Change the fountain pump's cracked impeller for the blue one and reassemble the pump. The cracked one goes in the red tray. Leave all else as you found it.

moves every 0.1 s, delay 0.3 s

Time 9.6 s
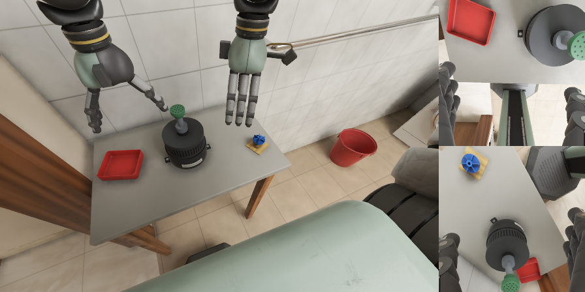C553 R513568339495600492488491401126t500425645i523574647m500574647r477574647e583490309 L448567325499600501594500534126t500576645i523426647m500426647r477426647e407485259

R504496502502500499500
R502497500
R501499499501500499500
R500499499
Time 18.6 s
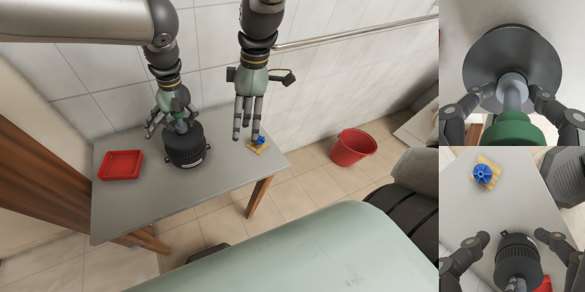C553 R518582341500600500488500401054t500464645i523599632m500535646r477598633e585493311 L469599346500600500594500534033t500527645i523398629m500476647r477398629e425505286

Rr500504496 L499499499500489500500i500507505m500550468r500507505
L499498499500483500500i500507504r500507504
L498498500500481500500i500507504r500507504
L498499500500480500500i500507504r500507504
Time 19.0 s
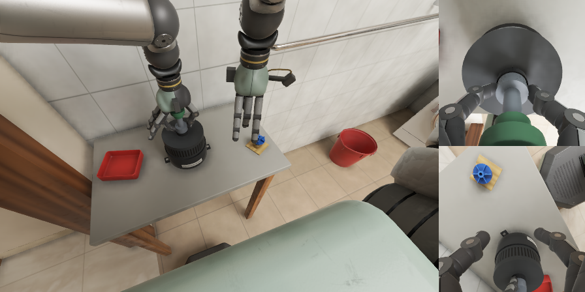C553 R518582341500600500488500401054t500464645i523601631m500535646r477598633e585493311 L469599346500600500594500535030t500525644i523405635m500477646r477405635e425505286

L499499499500480500500i500507504r500507504
Rr500504496 L499498499501477500500i500507504r500507504
L498498499501471500500i500507503r500507503
L498498499500466500500t500479492i500502501m500531486r500502501e501503502
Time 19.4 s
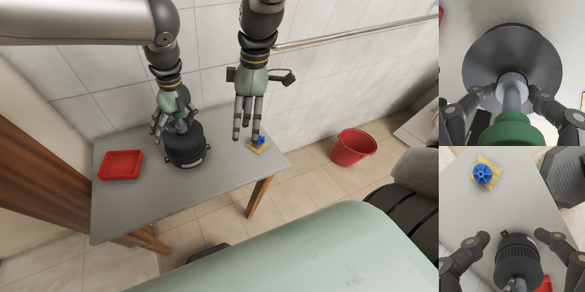C553 R518582341500600500488500401054t500464645i523603629m500535646r477597634e584493311 L469599346500600500582500557030t500525644i523413640m500477646r477413640e424507287

L498499499500464501500t500498500i500497498m500503500r500497498e504499501
L498499499500471501500t500501500m500500501
Rr500504497 L499499499500485500500i500496498m500500499r500496498
Lt500500499m500500499
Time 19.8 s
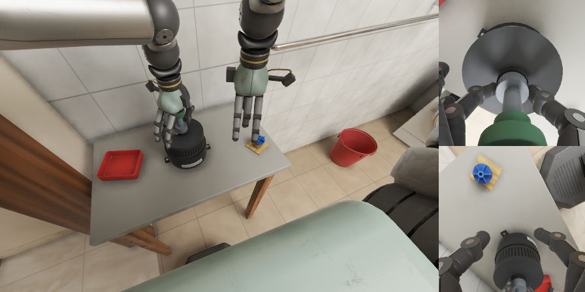C553 R518582341500600500488500401054t500464645i523603629m500535646r477597634e584493311 L469599346500600500552500585030t500525644i523421644m500477646r477421644e423509287

Lt500500499m500500499
Rr500504496 L499497498t500503500m500497500
L499492498t500504500
Rr500504497 L499488498
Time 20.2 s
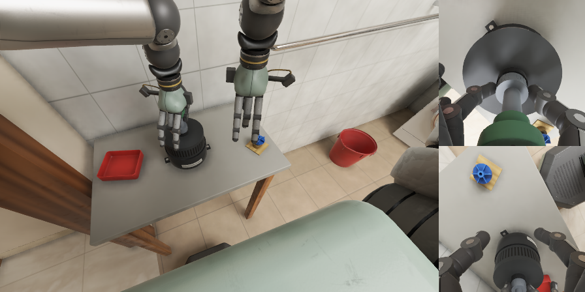C553 R518582341500600500488500401054t500464645i523603629m500535646r477598633e585493311 L469599346500600500528500596035t500528645i523416642m500474646r477416642e423509288

L500487499t500502500i500496498m500498500r500496498e505492496
L497490500t500497500i500482487m500503500r500482487e504491495
L490494502m500504500
L487498502
